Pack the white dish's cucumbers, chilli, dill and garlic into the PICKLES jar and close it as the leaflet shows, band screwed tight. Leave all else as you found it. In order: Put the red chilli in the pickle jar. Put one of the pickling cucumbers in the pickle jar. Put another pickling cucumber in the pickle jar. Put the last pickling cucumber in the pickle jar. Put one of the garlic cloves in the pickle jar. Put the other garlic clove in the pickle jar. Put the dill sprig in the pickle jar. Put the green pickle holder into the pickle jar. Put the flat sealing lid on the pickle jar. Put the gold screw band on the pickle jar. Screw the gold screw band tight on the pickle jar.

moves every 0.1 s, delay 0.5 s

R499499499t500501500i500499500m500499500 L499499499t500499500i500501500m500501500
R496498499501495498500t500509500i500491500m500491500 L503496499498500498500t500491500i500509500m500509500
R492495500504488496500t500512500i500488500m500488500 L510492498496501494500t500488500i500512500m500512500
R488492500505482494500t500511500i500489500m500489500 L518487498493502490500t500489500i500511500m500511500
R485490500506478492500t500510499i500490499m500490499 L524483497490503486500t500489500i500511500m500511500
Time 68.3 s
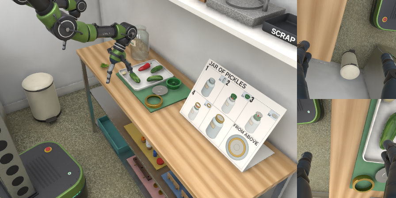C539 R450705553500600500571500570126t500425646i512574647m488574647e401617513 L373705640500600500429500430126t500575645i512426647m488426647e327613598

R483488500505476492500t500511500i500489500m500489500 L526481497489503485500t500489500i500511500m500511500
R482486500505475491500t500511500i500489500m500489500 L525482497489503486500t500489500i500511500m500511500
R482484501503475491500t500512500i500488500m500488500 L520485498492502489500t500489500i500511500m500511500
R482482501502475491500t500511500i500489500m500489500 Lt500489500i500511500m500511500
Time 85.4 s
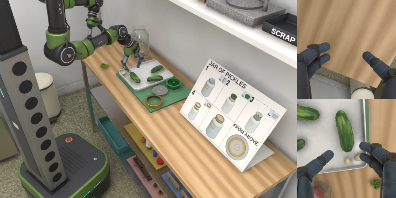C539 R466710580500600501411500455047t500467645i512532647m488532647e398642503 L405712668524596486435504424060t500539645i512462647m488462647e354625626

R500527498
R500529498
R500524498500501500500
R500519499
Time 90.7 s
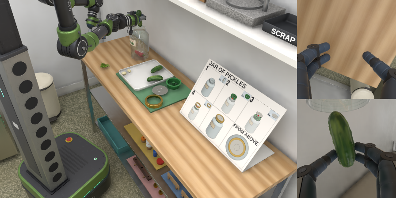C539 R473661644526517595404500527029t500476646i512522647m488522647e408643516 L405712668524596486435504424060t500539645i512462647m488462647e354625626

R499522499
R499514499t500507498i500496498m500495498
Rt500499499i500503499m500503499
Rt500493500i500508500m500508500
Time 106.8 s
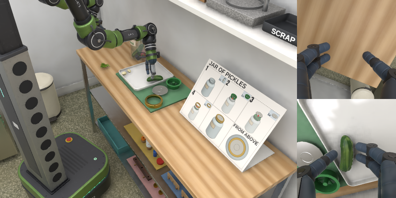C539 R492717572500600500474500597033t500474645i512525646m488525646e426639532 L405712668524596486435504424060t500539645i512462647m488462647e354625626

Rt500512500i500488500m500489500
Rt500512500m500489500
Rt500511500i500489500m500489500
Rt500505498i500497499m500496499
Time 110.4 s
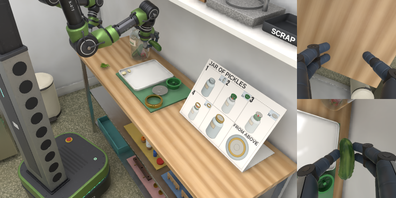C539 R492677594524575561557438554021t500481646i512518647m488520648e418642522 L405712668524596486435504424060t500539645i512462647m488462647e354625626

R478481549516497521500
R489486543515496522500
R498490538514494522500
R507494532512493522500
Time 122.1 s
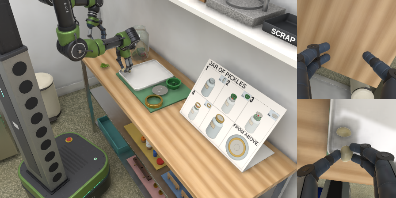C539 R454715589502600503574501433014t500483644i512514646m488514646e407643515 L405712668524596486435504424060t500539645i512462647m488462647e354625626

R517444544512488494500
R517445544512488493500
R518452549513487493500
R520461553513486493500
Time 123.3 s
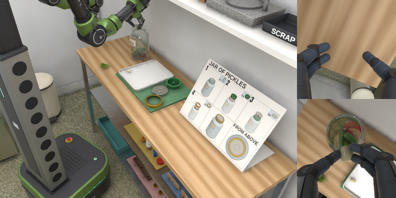C539 R471672634513589543595502468014t500483644i512514646m488514646e427638538 L405712668524596486435504424060t500539645i512462647m488462647e354625626

hold
R500503499i500490496m500489496
R500506499t500509497i500492497m500492497
R500507499t500503499i500497499m500497499
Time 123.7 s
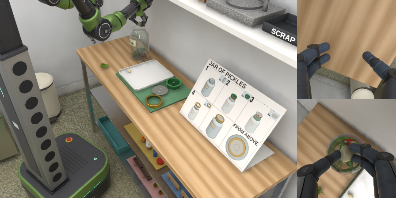C539 R475673644513587548596500473014t500483644i512514646m488514646e431635544 L405712668524596486435504424060t500539645i512462647m488462647e354626626

Rt500499500i500501500m500501500
Rt500498500i500502500m500502500
Rt500497500i500503500m500503500
R499499499t500496500i500504500m500504500
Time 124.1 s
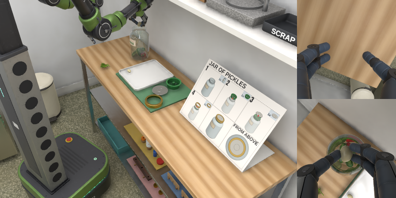C539 R475674644513587548597500474014t500483644i512514646m488514646e431635544 L405712668524596486435504424060t500539645i512462647m488462647e354625626

Rt500493500i500508500m500508500
Rt500496500
Rt500497501i500506501
hold
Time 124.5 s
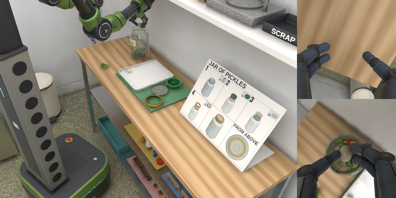C539 R475675644513587548597500474018t500481645i512515646m488516646e431635544 L405712668524596486435504424060t500539645i512462647m488462647e354625626

hold
Ri500501500
hold
hold
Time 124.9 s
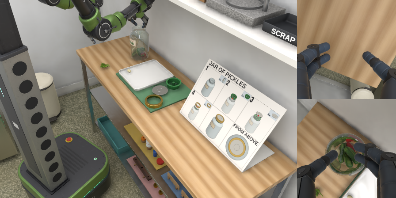C539 R475675644513587548597500474029t500475645i512521646m488522646e431635544 L405712668524596486435504424060t500539645i512462647m488462647e354625626

R498491495498500501500
R496484487497499501500
R493485472494497502500
R489495456492495503500
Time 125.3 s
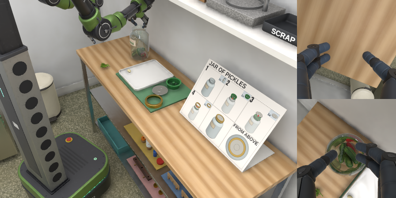C539 R475675644513587548597500474033t500474646i512525647m488524646e431635544 L405712668524596486435504424060t500539645i512462647m488462647e354625626

R486509446490494503500
R485521442489493503500
R484534446487493502500
R484543450486493502500
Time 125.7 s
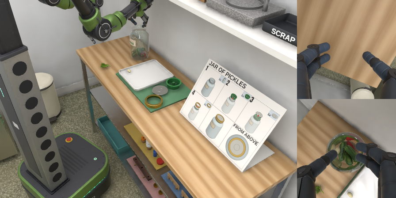C539 R474673643512587547597500474033t500474646i512525647m488524646e431635544 L405712668524596486435504424060t500539645i512462647m488462647e354625626

R484550457485492502500
R485554461484491501500
R484554462484490501500
R483552460484489501500
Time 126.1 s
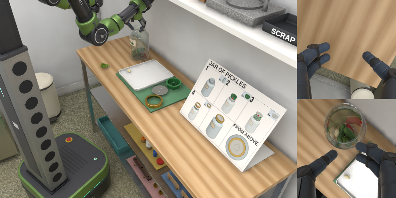C539 R470675626507592538598501481033t500474646i512525647m488524646e427637538 L405712668524596486435504424060t500539645i512462647m488462647e354625626

R483546460485488500500
R485541462485488500500
R489533471487490500500
R493526481490492500500
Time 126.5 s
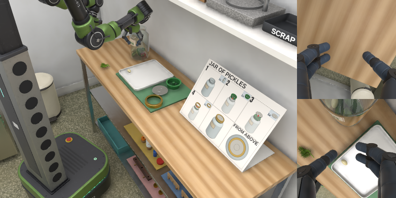C539 R466691612503597524599500489033t500474646i512525647m488524646e424639533 L405712668524596486435504424060t500539645i512462647m488462647e354625626

R496516490493495500500
hold
R499503498
hold
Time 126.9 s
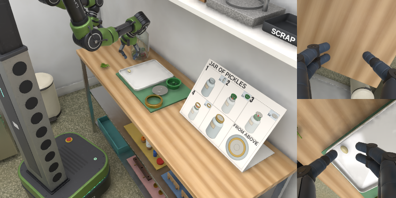C539 R461705601501600510600499500033t500474646i512525647m488524646e421640531 L405712668524596486435504424060t500539645i512462647m488462647e354625626

hold
hold
R499510500t500498500i500501500m500502500
R498520499500499500500
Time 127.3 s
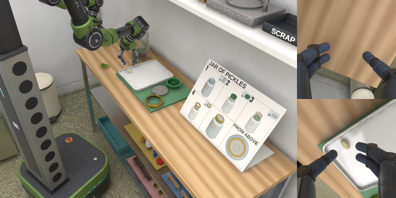C539 R460712596500600500600500507033t500474646i512525647m488524646e422640532 L405712668524596486435504424060t500539645i512462647m488462647e354625626

R497528499
R497530499i500501500
R498525499
R499519499
R499511499
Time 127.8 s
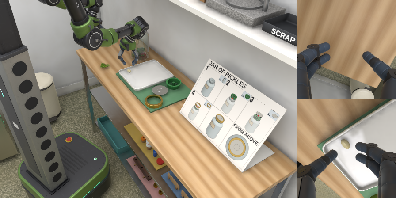C539 R460712596500600500600500508033t500474646i512525647m488524646e422640532 L405712668524596486435504424060t500539645i512462647m488462647e354625626

hold
Rt500504500i500496500m500496500
Rt500505500i500495500
Rm500496500
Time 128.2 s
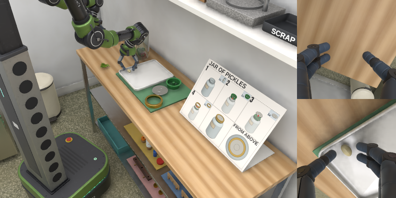C539 R459721596500600499600500508036t500472646i512526647m488526646e424639534 L405712668524596486435504424060t500539645i512462647m488462647e354625626

R500503499500500500500t500505500i500495500m500496500
Rt500505500i500495500m500496500
Rm500496500
Rt500505500i500496500m500496500
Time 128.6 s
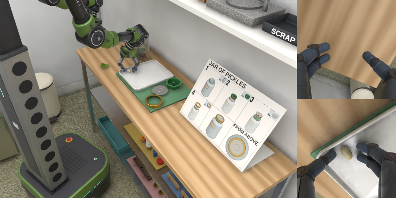C539 R459723596500600500600500508036t500473645i512526646m488526646e424639535 L405712668524596486435505424060t500539645i512462647m488462647e354625626

Rt500505500i500496500m500496500
Ri500496500m500496500
Rt500505500i500496500m500496500
Rt500505500i500496500m500496500
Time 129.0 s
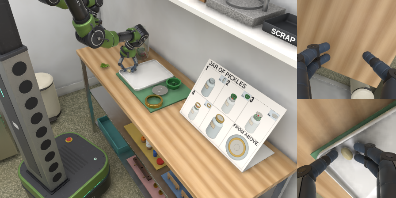C539 R459723596500600500600500509027t500476645i512521646m488521646e424639535 L405712668524596486435504424060t500539645i512462647m488462647e354625626

Ri500496500m500496500
Rt500499500i500496500m500501500
Rt500499500i500496500m500501500
Ri500496500
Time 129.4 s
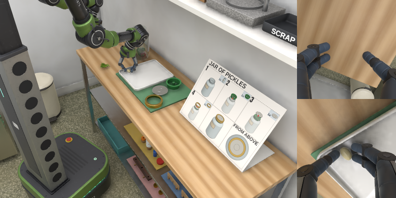C539 R459723596499600500600501509020t500479645i512516646m488516646e424639535 L405712668524596486435504424060t500539645i512462647m488462647e354625626

Ri500496500
Ri500496500
Ri500495500
Rt500503499i500499499m500498499
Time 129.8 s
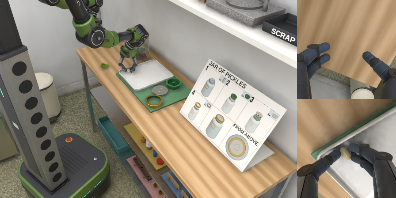C539 R459723596499600500600501509015t500481646i512512646m488514647e424639535 L405712668524596486435504424060t500539645i512462647m488462647e354625626

Rt500509497i500495498m500494498
Rt500515494i500492495m500490496
Ri500490495m500490496
hold
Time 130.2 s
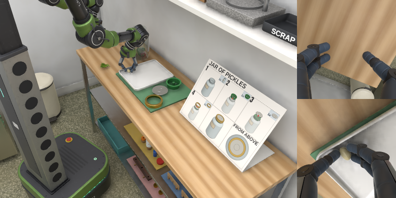C539 R459723596500600500600500509014t500480645i512508646m488515646e424639535 L405712668524596486435504424060t500539645i512462647m488462647e354625626

Ri500491496m500490497
Rt500512496
hold
hold
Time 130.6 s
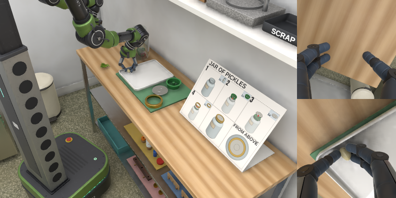C539 R459724596500600500600500508011t500482644i512507646m488513646e424639535 L405712668524596486435504424060t500539645i512462647m488462647e354625626

R499492498 L500499496502507497500
R499482499501500500500 L501499492504514494500
R500465502506500500500 L501499488506520491500
R501452507512501500500i500494498m500488495 L501498485507523490500
R503443515517502500500 L502497484507523491500
R505440522519504500500 L502496483507524492500
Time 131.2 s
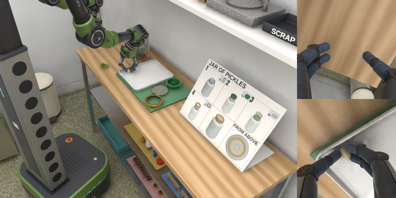C539 R459724596500600500600500509010t500482644i512507645m488513646e424639535 L405712668524596486435505424060t500539645i512462647m488462647e354625626

R508439528519504500500t500506498i500494498m500496499 L503496483507524492500
R511440532518504499500m500498500 L503496482508524493500
R513442533516504499500t500495504i500503503m500504504 L503496482508523494500
R510457525512503499500t500496504i500504503m500503504 L502496486506517496500
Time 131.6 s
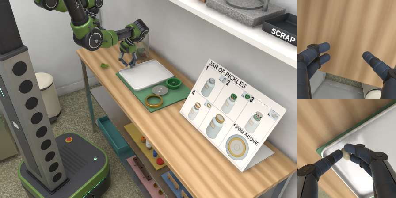C539 R460714597500600507600499508001t500488642i512503644m488509644e422640531 L406711665529595486422515439060t500539645i512462647m488462647e351629620

R506474514507502500500t500497504
Rt500501502m500498502 L500499496
Rt500503501
R499499500t500505500m500498500
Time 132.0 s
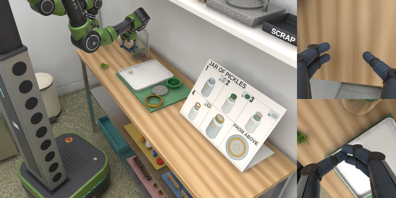C539 R462697605501597524600498504000t500493641i512500644m488503642e420641529 L407710660533593485412525460060t500539645i512462647m488462647e348633613

Rt500501499i500499500
R497505495498504501500t500498499i500502500m500502499
R495512490495510502500t500492500i500509500m500509500 L499499499
R492519485492516503500t500488500i500515500m500515500
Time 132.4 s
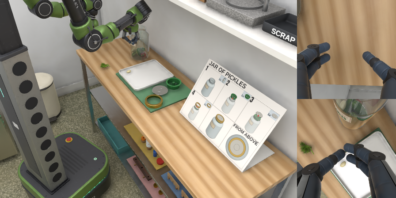C539 R464686612502594534600497501000t500490646i512504646m488506647e422640530 L408710657534593485408529474060t500539645i512462647m488462647e346635609

R491524482490520504500t500488500i500515500m500515500
R490526480490522504500t500492500m500510500
R489527478490522505500
R489528478490522505500
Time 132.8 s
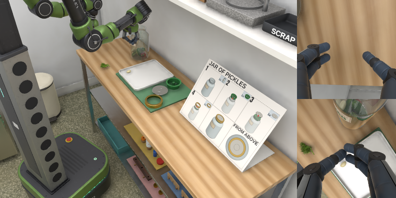C539 R464687611502594533600498499000t500491645i512504646m488505646e422640530 L408710657534593485408529474060t500539645i512462647m488462647e346635609

R489529477489522505500
R490530478489523504500
R490531480489523504500
R492529484490521504500
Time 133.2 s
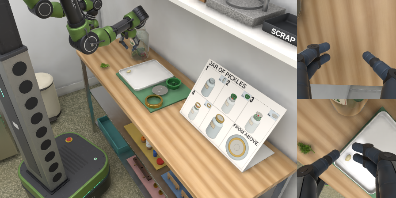C539 R462694606504597523598501479023t500479645i512519646m488519646e418641526 L408710657534593485408529474060t500539645i512462647m488462647e346635609

R494527489492518503500
R497520493494513502500
R498512496
hold
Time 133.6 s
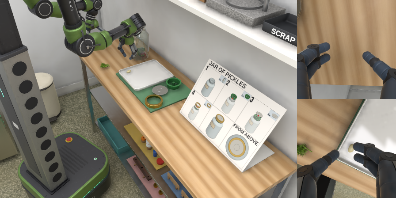C539 R459704599503599510589502455025t500478645i512520646m488520646e414642522 L408710657534593485408529474060t500539645i512462647m488462647e346635609

hold
hold
hold
R499510499500502500500
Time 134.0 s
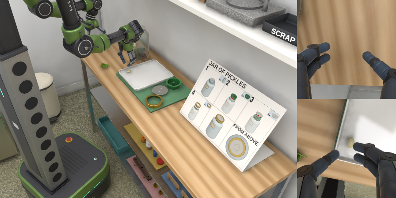C539 R457712595501600501579500439025t500478645i512520646m488520646e413642521 L408710657534593485408529474060t500539645i512462647m488462647e346635609

R500520498500504500500
R503527496
R506528493500503500500
R507523493
R506517493
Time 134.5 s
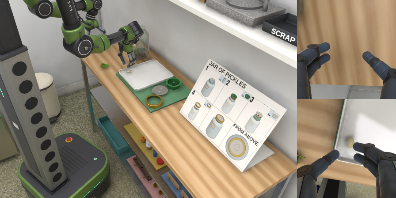C539 R457713595500600500578500438025t500478645i512520646m488520646e413642521 L408710657534593485408529474060t500539645i512462647m488462647e346635609

R503510496
hold
Rt500503500i500497500m500497500
Rt500504500i500496500m500496500
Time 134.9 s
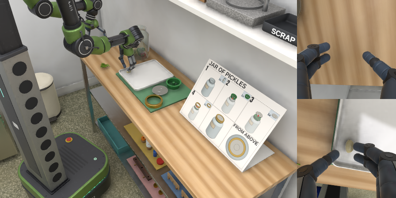C539 R457719594500600500576500436025t500478645i512520646m488520646e414642522 L408710657534593485408529474060t500539645i512462647m488462647e346635609

hold
Rt500504500i500496500m500496500
Rt500504500i500496500m500496500
hold
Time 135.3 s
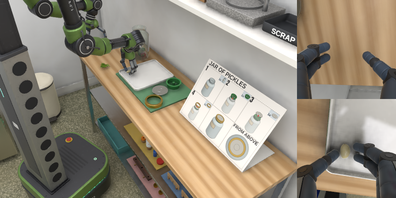C539 R459724593500600500576500435025t500478645i512520646m488520646e415642522 L408710657534593485408529474060t500539645i512462647m488462647e346635609

Rt500504500i500496500m500496500
Ri500496500m500496500
Rt500499500i500501500
Rm500496500
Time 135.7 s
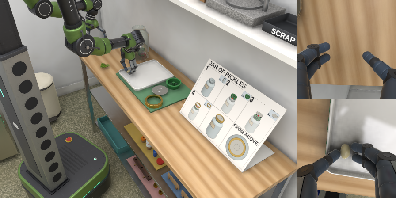C539 R459724593500600500576500435019t500480645i512516646m488517646e415642522 L408710657534593485408529474060t500539645i512462647m488462647e346635609

Rm500496500
hold
R499503498500500500500t500502500i500499500m500499500
Rt500508497i500494498m500496498
